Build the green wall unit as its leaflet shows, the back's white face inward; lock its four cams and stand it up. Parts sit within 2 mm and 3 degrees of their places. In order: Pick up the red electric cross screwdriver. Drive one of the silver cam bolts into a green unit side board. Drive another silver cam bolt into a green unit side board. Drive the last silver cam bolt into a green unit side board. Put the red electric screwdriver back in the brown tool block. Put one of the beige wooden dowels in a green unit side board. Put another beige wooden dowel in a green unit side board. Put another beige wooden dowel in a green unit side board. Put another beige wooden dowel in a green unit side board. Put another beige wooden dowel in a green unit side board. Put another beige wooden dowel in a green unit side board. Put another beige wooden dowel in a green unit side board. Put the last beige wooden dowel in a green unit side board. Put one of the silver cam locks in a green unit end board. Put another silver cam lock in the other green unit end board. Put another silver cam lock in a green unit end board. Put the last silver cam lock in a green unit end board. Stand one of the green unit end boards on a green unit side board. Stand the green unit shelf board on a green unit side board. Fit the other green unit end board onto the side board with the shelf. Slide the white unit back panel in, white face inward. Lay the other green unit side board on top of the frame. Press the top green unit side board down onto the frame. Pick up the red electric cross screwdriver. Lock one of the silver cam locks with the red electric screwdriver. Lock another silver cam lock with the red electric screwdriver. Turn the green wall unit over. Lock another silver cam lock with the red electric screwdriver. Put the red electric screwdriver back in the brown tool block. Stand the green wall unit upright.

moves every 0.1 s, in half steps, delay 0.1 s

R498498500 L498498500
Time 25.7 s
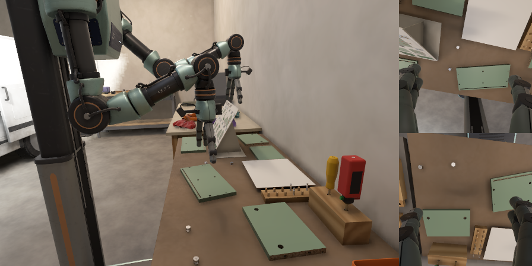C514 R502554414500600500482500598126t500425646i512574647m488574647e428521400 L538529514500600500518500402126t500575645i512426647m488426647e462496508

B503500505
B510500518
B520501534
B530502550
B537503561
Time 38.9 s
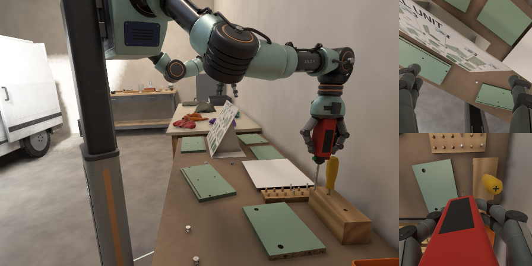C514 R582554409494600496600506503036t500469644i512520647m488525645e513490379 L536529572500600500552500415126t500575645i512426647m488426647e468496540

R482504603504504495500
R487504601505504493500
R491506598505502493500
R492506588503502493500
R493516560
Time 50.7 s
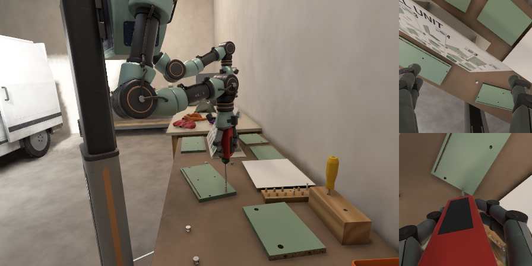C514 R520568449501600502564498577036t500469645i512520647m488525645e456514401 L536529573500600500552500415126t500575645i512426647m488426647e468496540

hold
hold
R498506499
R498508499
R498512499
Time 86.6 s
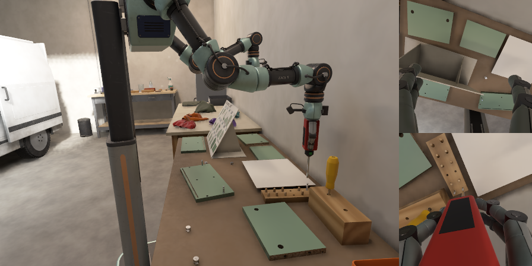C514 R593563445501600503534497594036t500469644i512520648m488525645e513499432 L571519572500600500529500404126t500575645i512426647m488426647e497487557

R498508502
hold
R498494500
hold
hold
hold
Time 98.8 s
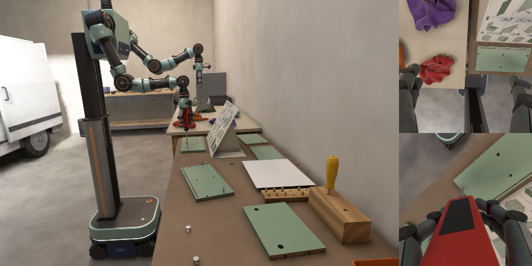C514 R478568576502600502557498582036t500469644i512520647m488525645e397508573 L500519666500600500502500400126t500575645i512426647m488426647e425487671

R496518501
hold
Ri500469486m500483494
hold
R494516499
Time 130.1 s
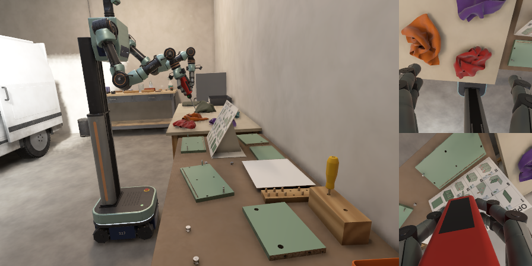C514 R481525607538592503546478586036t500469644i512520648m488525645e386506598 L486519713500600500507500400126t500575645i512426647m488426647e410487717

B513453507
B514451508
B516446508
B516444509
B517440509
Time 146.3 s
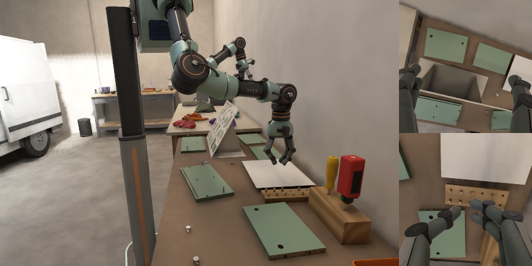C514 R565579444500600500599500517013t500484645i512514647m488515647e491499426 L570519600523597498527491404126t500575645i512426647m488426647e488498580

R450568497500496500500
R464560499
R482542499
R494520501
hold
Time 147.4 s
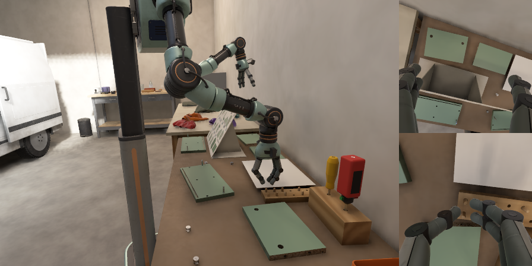C514 R556596443500600500598500519013t500484645i512514647m488515647e485503431 L570519601523597498527491404126t500575645i512426647m488426647e488498580

R501526496
R498524498
R498520498
R498516500
R498508502
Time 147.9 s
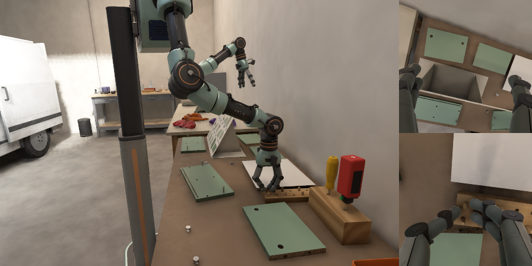C514 R556602442499600500598500520013t500484645i512514647m488515647e487504434 L570520601523597498527491404126t500575645i512426647m488426647e488498580

R498502502
hold
Rt500503500i500496500m500496500
Rt500504500i500495500m500495500
Ri500495500
Rt500504501i500494500m500495500
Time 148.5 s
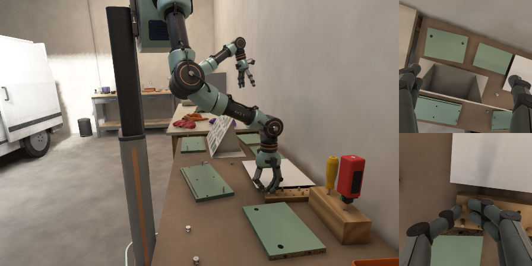C514 R556603442500600500598500520007t500487645i512511647m488512647e488504435 L570520601523597498527491404126t500575645i512426647m488426647e488498580

Rt500504501i500495500m500495500
Rt500504500i500495500m500495500
Rt500502499i500498499m500499500
Rt500506497i500494497m500497498
Rt500510494i500491495m500494496
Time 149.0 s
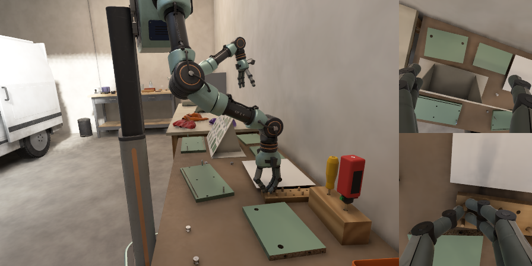C514 R556603442500600500598500520000t500490646i512508648m488506647e488504435 L570519601523597498527491404126t500575645i512426647m488426647e488498580

Rt500511494i500490495m500493496
Rt500509496i500490496m500496498
Rt500504499i500492497m500501501
R498496500t500502500i500493498
R498488500
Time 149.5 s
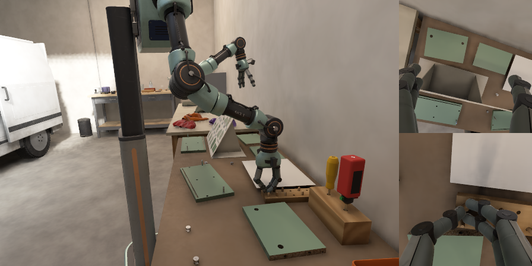C514 R556603442500600500598500520000t500492645i512508647m488503644e488504435 L570519601523597498527491404126t500575645i512426647m488426647e488498580

R498482500
R498486502t500504498
hold
hold
hold
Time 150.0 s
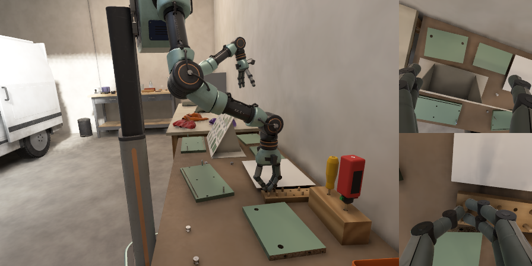C514 R556601442500600500598500520000t500491645i512508647m488503645e487504434 L570519601523597498527491404126t500575645i512426647m488426647e488498580

hold
hold
hold
R498494500
R498480500
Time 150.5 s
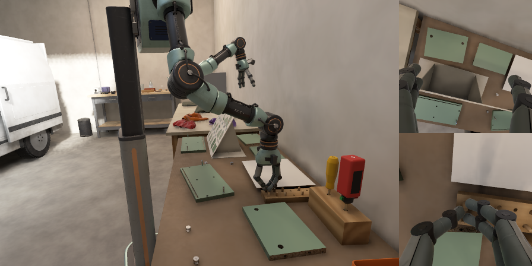C514 R556601442500600500598500520000t500491645i512508647m488503645e487504434 L570520601523597498527491404126t500575645i512426647m488426647e488498580

R494464499
R476460498500500498500
R452464497501500496500
R422476494501500496500i500493496
R400486491501500496500
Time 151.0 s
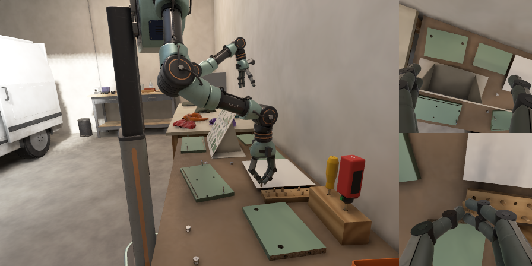C514 R550593442502600500598498520000t500491645i512508647m488503645e480501427 L570520601523597498527491404126t500575645i512426647m488426647e488498580

R392490492503500494500t500506498i500492496m500499500
R392490494503498494500t500505498i500493497m500501500
R391492496503498494500t500504499i500494498
R393494500505500495500
R394496502505502495500
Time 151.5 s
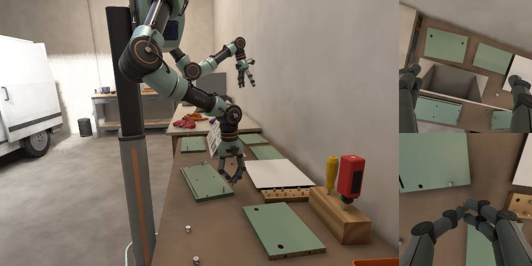C514 R522591440506600502598493521000t500491645i512508647m488504645e459489416 L570519600523597498527491404126t500575645i512426647m488426647e488498580

R404500506505500495500i500493497
R430514506505500497500
R461524504
R484518502
hold
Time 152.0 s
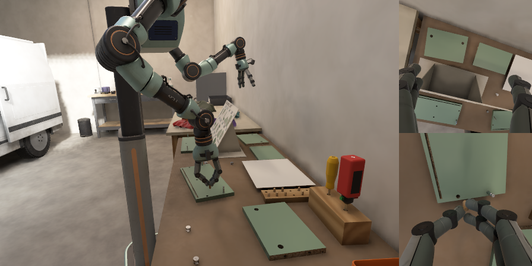C514 R504594442510599505597490520000t500491645i512508647m488504645e445482415 L569519601523597498527491404126t500575645i512426647m488426647e488498581

hold
hold
hold
R492510501
R488522500
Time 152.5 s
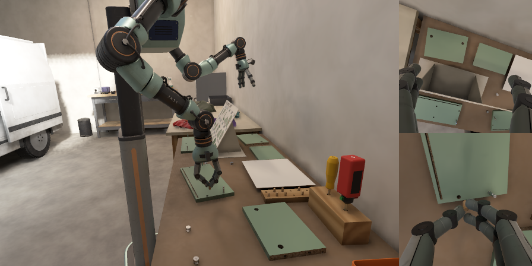C514 R504595442509599505597490520000t500491645i512508647m488504645e444482416 L570519601523597498527491404126t500575645i512426647m488426647e488498581

R488524500
R490522500500502500500
R492518501
R496514501
hold
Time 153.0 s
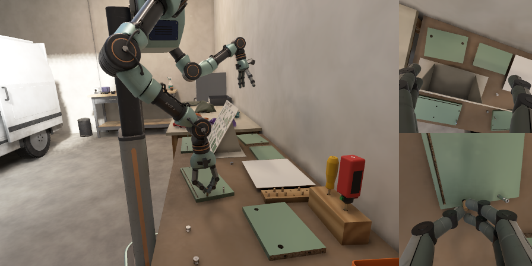C514 R501601442509599505598490519000t500491645i512508647m488504645e443485420 L570520601523597498527491404126t500575645i512426647m488426647e488498581

hold
hold
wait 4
R500500498
hold
hold
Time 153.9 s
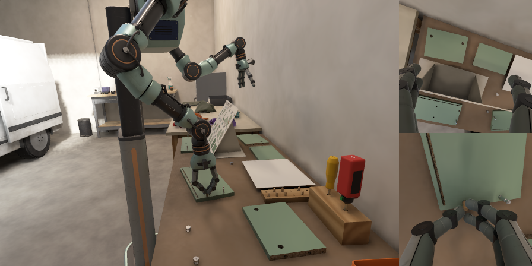C514 R501602442509599505598490519000t500491645i512508647m488504645e444486421 L570520601523597498527491404126t500575645i512426647m488426647e488498581

Rt500504498i500492497m500499500
Ri500493497
R498500500i500492497
R498506500t500505498
R498510500t500504499i500494498
R498508500t500501500i500498499
Rt500499500i500501500m500501500
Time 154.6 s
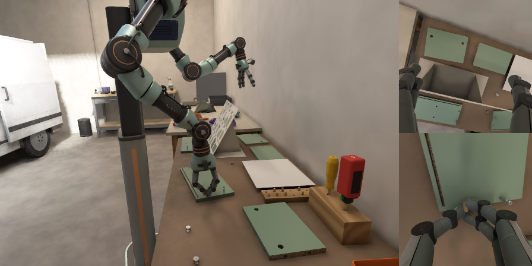C514 R502603442509599505598490519000t500491645i512508647m488503645e444487422 L569520601523597498527491404126t500575645i512426647m488426647e488498581

Rt500498500i500503500m500503500
Rt500496500i500503500m500504500
Rt500495500i500504500m500505500
Rt500495500i500505500m500507501
Rt500497500i500504500m500507502
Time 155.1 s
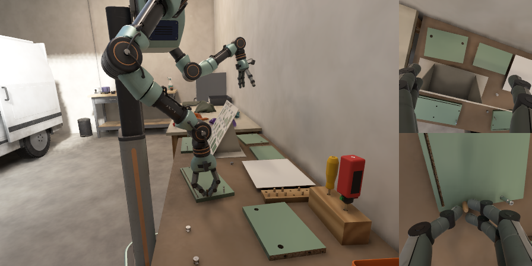C514 R502603441509599505598490519006t500486646i512512647m488507645e444487422 L570520601523597498527491404126t500575645i512426647m488426647e488498581

hold
Rm500504501
R498496502
R498482502
R496468499
R498466500
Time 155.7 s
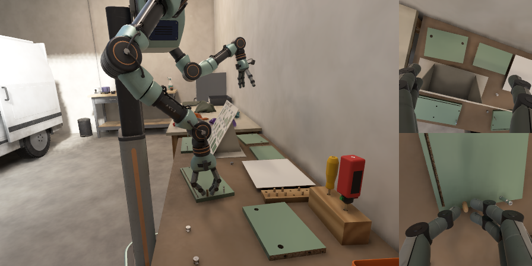C514 R502602442509599505598490519013t500484646i512515647m488514647e444486421 L570520601523597498527491404126t500575645i512426647m488426647e488498581

R500470502i500499500
R507482507497500506500
R515494510494500511500
R518500513492500511500
R515502510492500511500
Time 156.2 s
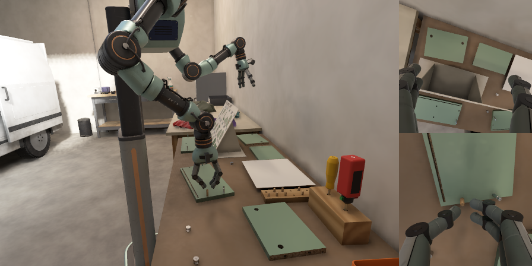C514 R503596443505600504598494519013t500484646i512514647m488514647e445485419 L569519600523597498527491404126t500575645i512426647m488426647e488498581

R507508507
R499516504
R498520502
R498520500
R498520500
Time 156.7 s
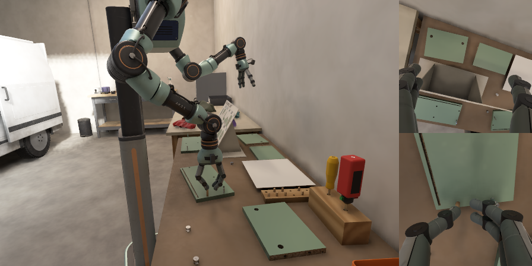C514 R505599444500600500598500519013t500484645i512514647m488514647e447490423 L569519601523597498527491404126t500575645i512426647m488426647e488498580

R500522500
R502518500
Rt500497502
hold
Rt500496503
R504510501
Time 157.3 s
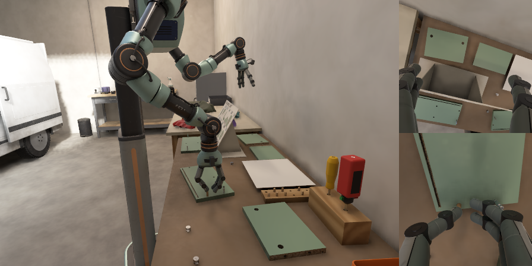C514 R505601444499600500598501520011t500486644i512514647m488514647e448491425 L569520601523597498527491404126t500575645i512426647m488426647e488498580

R504490501t500495504
R504470499
R515460496500510498500t500498501
R529464494500520498500t500502499
R544474492500528500500
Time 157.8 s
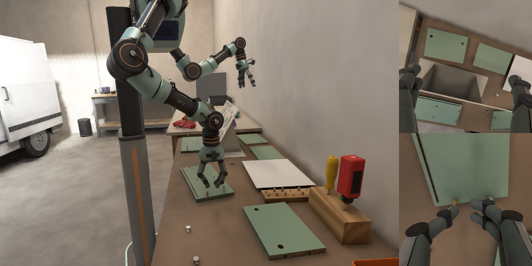C514 R508595443500600500599500515016t500482647i512514647m488514647e448489421 L570520601523597498527491404126t500575645i512426647m488426647e488498581

R554484492500534500500
R558490493500536500500t500501499
R558494491500536500500
R558494489500536500500
R556494490500536500500
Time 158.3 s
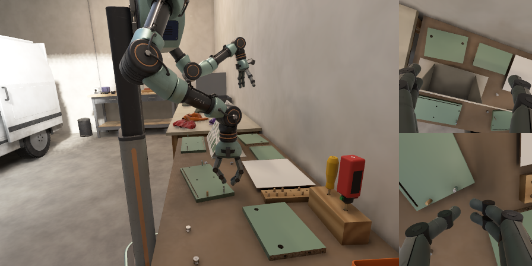C514 R522592441500600500599500484013t500484646i512514647m488514647e458491417 L570519601523597498527491404126t500575645i512426647m488426647e488498581

R558496492500536498500
R556498492500534498500
R556498492500534500500
R558498491498536500500
R560498491498536500500
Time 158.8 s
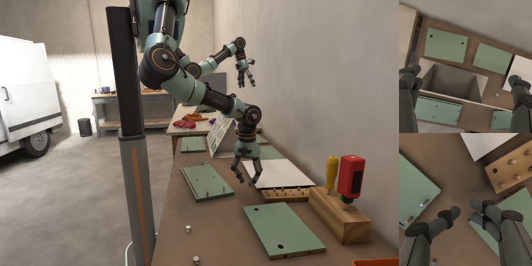C514 R538592438500600500588500452013t500484645i512514647m488514647e470494419 L570519601523597498527491404126t500575645i512426647m488426647e488498580

R558498492500536500500
R556498492500536500500
R548500493500532500500
R533510495500522498500
R518522499500512498500
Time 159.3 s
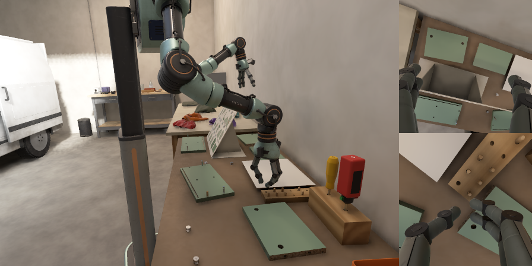C514 R553592435500600501569501427013t500484645i512514647m488514647e482498423 L570520600523597498527491404126t500575645i512426647m488426647e488498580

R506516501
R500504502
R498498500498500500500
hold
R498498502
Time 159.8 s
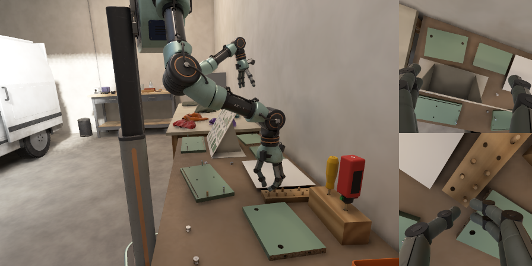C514 R555596435500600500566500425013t500484645i512514647m488514647e485500426 L570519600523597498527491404126t500575645i512426647m488426647e488498580

hold
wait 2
R498510500
R498522500
R498526500
R498522502
